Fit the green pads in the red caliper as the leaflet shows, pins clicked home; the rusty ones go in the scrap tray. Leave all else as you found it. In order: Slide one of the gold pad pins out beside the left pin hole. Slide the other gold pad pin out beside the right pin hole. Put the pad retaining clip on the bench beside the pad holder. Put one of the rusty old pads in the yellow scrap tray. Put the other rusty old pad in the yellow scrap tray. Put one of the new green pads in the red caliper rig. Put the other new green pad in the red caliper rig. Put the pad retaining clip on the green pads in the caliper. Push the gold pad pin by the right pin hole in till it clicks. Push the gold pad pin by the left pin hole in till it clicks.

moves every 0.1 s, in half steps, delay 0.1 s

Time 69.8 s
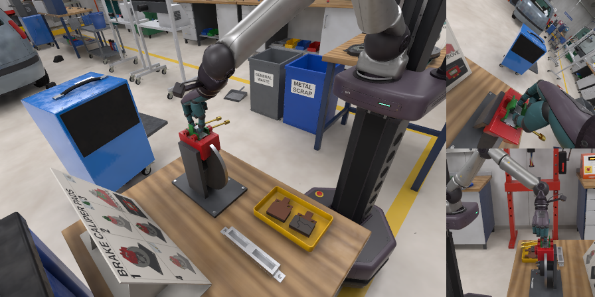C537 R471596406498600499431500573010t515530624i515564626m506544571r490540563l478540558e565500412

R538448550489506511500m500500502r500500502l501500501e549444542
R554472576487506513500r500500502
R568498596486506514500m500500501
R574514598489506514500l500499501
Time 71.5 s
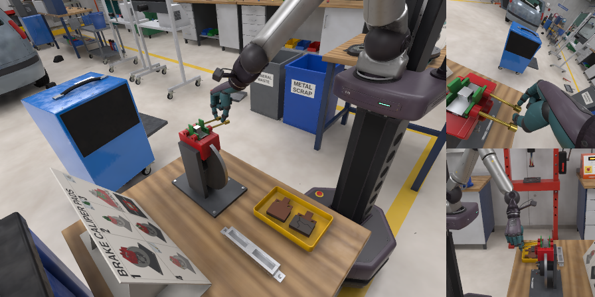C537 R487604428485598488436500577009t515530624i515564626m506543574r490540566l479539560e576491416

hold
Rt500504500i500494500
Rt500504500i500496500
Rt500502499i500498499
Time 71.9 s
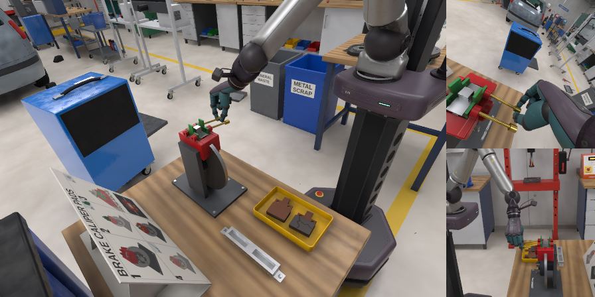C537 R487604428485598488435500576003t515533624i516559626m506543574r490540566l479539560e576490416

Rt501507498i501493497m500500498r500500498l500501498
Rt501513496i502488495m500500497r500500497l501500497
Rt501514495i502487495m500500497l501501497
R500498500500498497500t501515495i502486495m500500497r500500497l501501497
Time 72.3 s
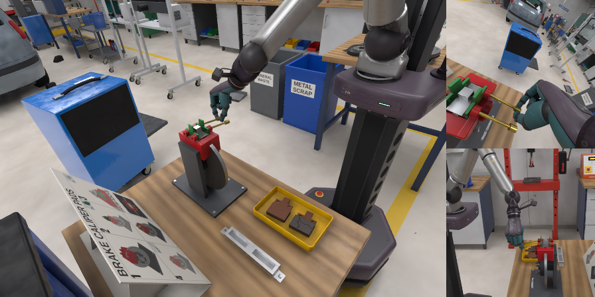C537 R487603428485598488435500576001t515534624i516557625m506544572r490540564l479539558e576490416

R500494500503500494500t502514495m500500497r500500497
R500490500507500490500m500500497l500500498
R500484500511500486500m500500497r500500497l500500498
R501482499516502482500
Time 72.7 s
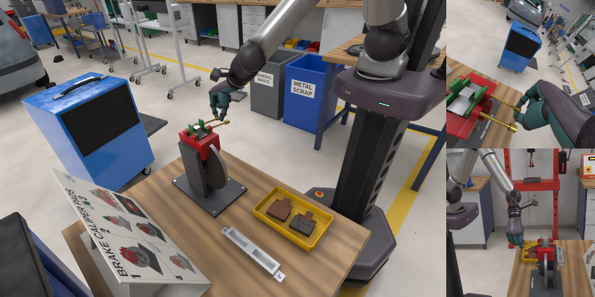C537 R486603428489599490435500576001t515535624i516557625m507544569r490540561l479540555e576490418

R500482500516502482500m500500497r500501497l500501498
R500486497514502483500
R492490491510500487500m500500497r500501498l500501498e483508505
R485494484
